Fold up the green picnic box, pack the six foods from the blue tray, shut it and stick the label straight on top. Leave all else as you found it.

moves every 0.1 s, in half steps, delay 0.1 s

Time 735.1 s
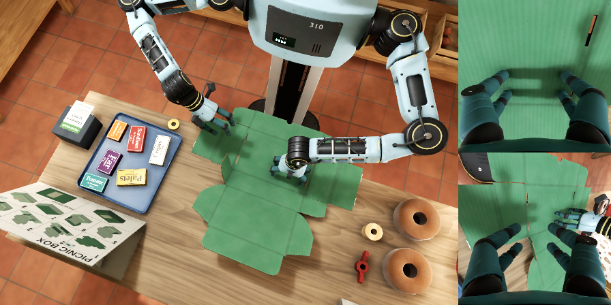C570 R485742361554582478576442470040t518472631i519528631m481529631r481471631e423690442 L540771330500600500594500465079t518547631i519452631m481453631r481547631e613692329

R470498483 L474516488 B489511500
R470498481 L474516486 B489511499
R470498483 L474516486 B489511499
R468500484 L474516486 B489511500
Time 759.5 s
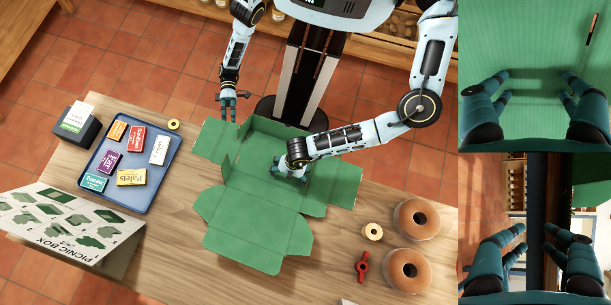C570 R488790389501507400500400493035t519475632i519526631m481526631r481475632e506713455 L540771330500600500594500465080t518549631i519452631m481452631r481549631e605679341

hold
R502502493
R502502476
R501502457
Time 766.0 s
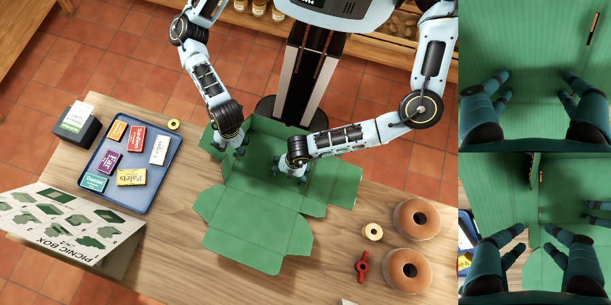C570 R491741343500600501593500463030t519477631i519523631m481523631r481477631e463693413 L540771330499600498594500465081t519549631i519452631m481452631r481548631e606678341

hold
R499530498
R499558498
R499582498
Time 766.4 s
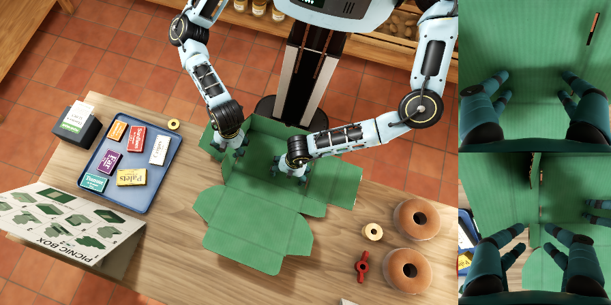C570 R491741343500600500593500463030t519477631i519523631m481523631r481477631e463693413 L540771330499600498594500465081t519549631i519452631m481452631r481548631e606678341

R499588498
R500582500
R500570500
R501546502
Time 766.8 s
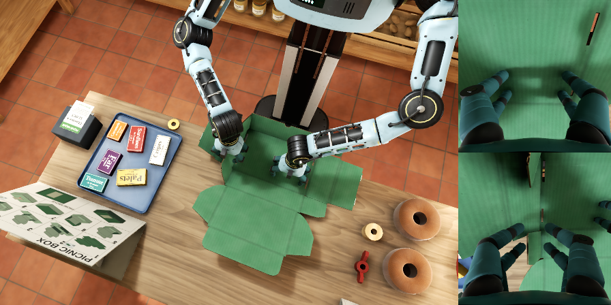C570 R491755343500600501593501463030t519477631i519523631m481523631r481477631e465695414 L540771330499600498594500465081t519549631i519452631m481452631r481548631e606678341

R500524500
hold
hold
hold
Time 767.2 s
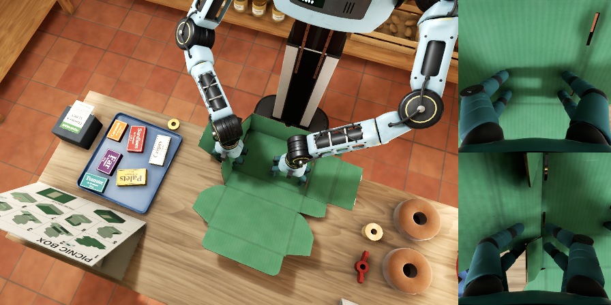C570 R490761343500600500593500463030t519477631i519523631m481523631r481477631e467697415 L540771330499600498594500465081t519549631i519452631m481452631r481548631e606678341

hold
hold
hold
R504500499
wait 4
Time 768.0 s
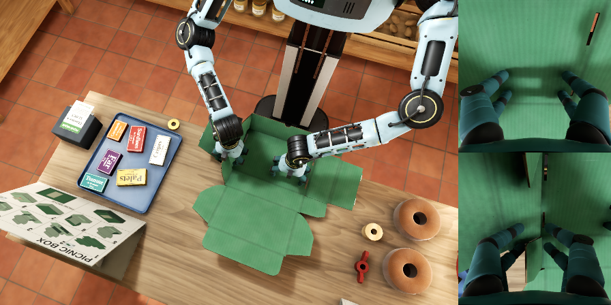C570 R491761343500600500593500463030t519477631i519523631m481523631r481477631e467697415 L540771330499600498594500465081t519549631i519452631m481452631r481548631e606678341

R506498498t500505500i500495500m500495500r500505500
R509498496
R511498496t500505500i500495500m500495500
R511498496t500505500i500495500m500495500r500505500
R511498496t500505500i500495500m500495500r500505500
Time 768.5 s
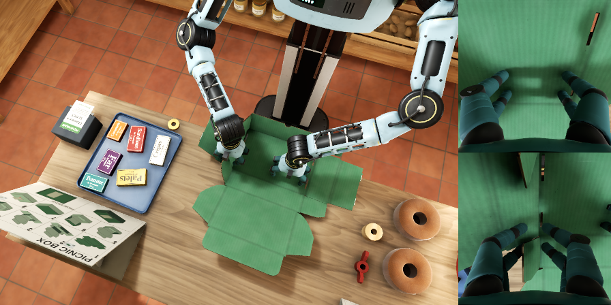C570 R492761343500600500593500463020t519482631i519518631m481518631r481481631e467697414 L540771330499600498594500465081t519549631i519452631m481452631r481548631e606678341

R513498495t500505500i500495500m500495500
Rt500505500i500495500m500495500r500505500
Rt500505500i500495500m500495500r500505500
Rt500505500i500495500m500495500r500505500
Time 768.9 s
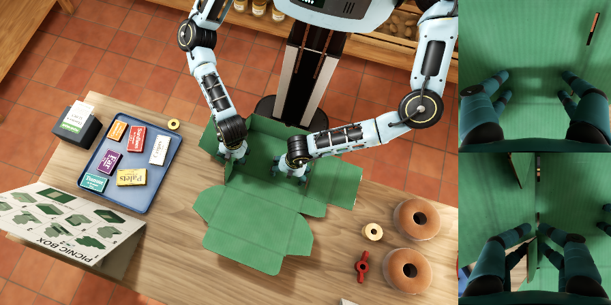C570 R494760343500600500593500463008t519488631i519513631m481513631r481486631e468697414 L540771330499600498594500465081t519549631i519452631m481452631r481548631e606678341

Rt500505500i500495500m500495500r500505500
Rt500505500i500495500m500495500r500505500
Ri500495500m500495500r500505500
Rt500502499i500496498m500496498r500504498
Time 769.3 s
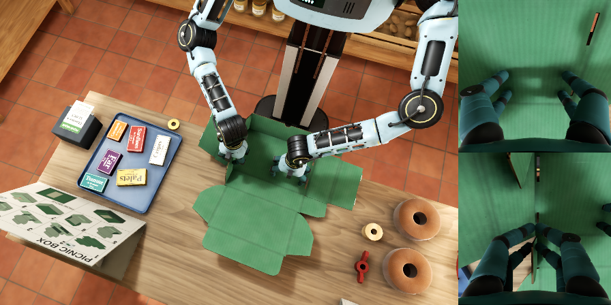C570 R494760342500600500593500463000t519494631i519508631m481508631r481491632e468697413 L540771330499600498594500465081t519549631i519452631m481452631r481548631e606678341

Rt500510494i500484491m500484491r500516491
Rt500519488i500472481m500472481r500529481
Rt500524484i500465473m500465473r500536473
R507502502498502501500
R514504508496508501500
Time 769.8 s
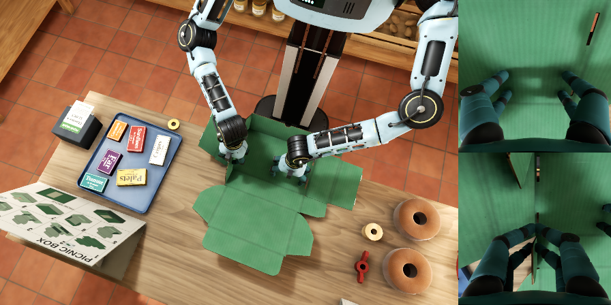C570 R494760342500600500593500463000t519496630i519506630m481506630r481493630e468697413 L540771330499600498594500465081t519549631i519452631m481452631r481548631e606678341

R522506513496514501500
R525510516494516502500
R528514517494518502500
R527518515494518502500
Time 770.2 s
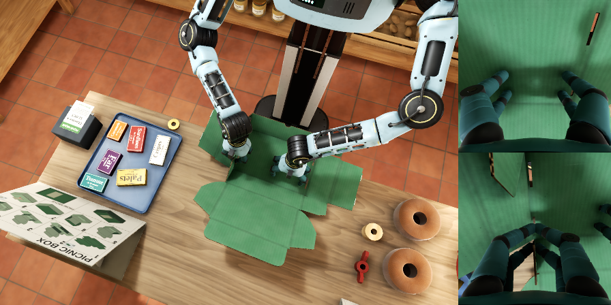C570 R497761344498600497590500457000t519496629i519506630m481506630r481493630e469698415 L540771330499600498594500465081t519549631i519452631m481452631r481548631e606678341

R527520515496518501500
R526524514496518501500
R526526512496518501500
R524530508496518501500
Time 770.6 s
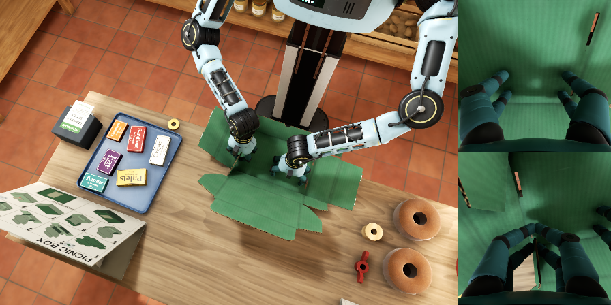C570 R501764346496600494585500447000t519496629i519506630m481506630r481494630e470701418 L540771330499600498594500465081t519549631i519452631m481452631r481548631e606678341

R522532507497518503500
R520534503497518503500
R517532500499514503500
R513530500502510499500
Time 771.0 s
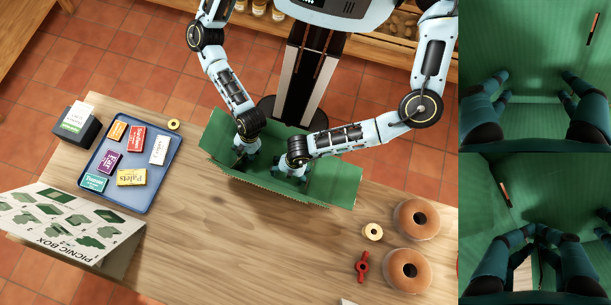C570 R504768347493599491579500439000t519496629i519506630m481506630r481494630e473703419 L540771330499600497594500465081t518549631i519452631m481452631r481548631e606678341

R506528500
R502528499505502496500
R499524498
hold
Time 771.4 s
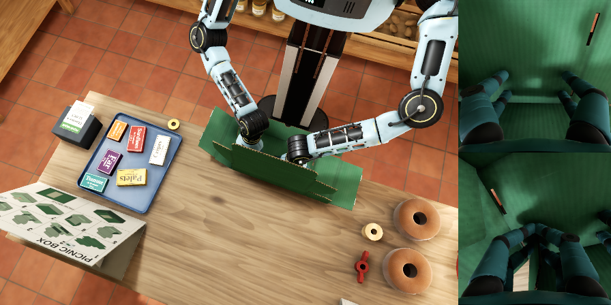C570 R505771347493599492577500436000t519496630i519505630m481506630r481494630e475704419 L540771330499600497594500465081t518549631i519452631m481452631r481548631e606679341

hold
hold
L512496504500502500500t500496501i500505501m500505500r500495500
L526468505503502501500t500492501i500511501m500511500r500490500
L551438498508504510500t501489500i500518500m500516499r500484500
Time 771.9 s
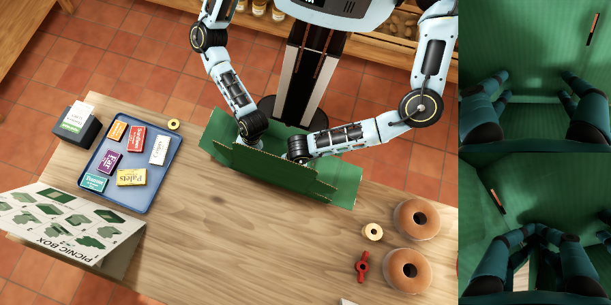C570 R505771347494599492577500436000t519496630i519505630m481506630r481494630e476704419 L540771330499600497594500465080t518548631i519452631m481453631r481547631e606678341

L577418488513502523500t500489500i500518499m500516499r500484499
L608424475522502541500t500488499i500516498m500516498r500484498
R502500499500500500500 L484518502498500494500t500495500i500505500m500505500r500495500
Lt500495500i500504501m500504501r500496501
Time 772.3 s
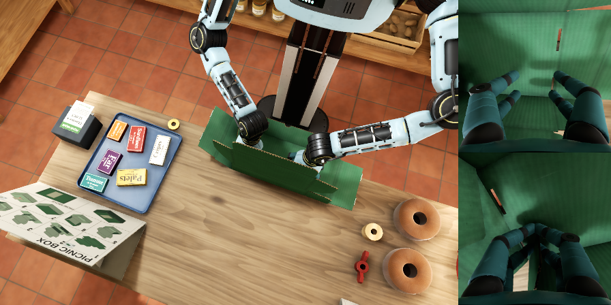C570 R505771347494600492577500436000t519496630i519505630m481506630r481494630e475704419 L551760330489599504592512464048t518535631i519471631m481470631r481530631e625673339

Lt500495500i500504501m500504501r500496501
hold
Lt500495500i500505500m500505500r500495500
Lt500495500i500505500m500505500r500495500
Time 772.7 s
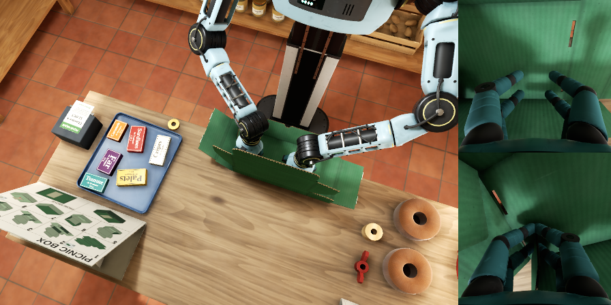C570 R505770346494599492577500436000t519496630i519505630m481506630r481494630e475704419 L544766330497600500593503464036t518528631i519476631m481476631r481525631e614676339

Lt500495500i500505500m500505500r500495500
R501506502 Lt500495500i500505500m500505500r500495500
Lt500495500i500505500m500505500r500495500
L501498502t500495500i500505500m500505500r500495500
